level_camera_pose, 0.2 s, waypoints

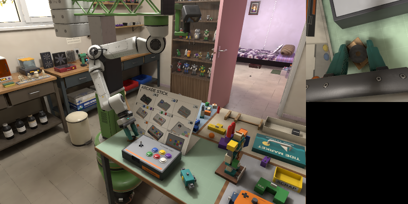R -121 656 908, 40 85 -35, -65 0 -76, 39. Base. Camera 686, 0 43 90, 100 1 0
R470664477540585465435500424039 B500500500

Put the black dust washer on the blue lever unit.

R470664477540585465435500424034
